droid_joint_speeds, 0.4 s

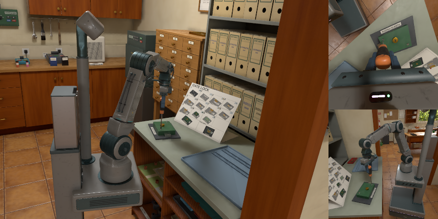R joints -34 19 22 92 -7 71 -106, 370 388 207, 0 1 -100, 29 96 1, 32. Torso joints 391. Base. Camera -33 -1118 750, 25 91 -35, 97 -24 7

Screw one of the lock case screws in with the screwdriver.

[0.01, 0.02, 0.01, 0.03, -0.02, -0.04, -0.11, 0.80, 0.000, 0.000, 0.000, 0.000]
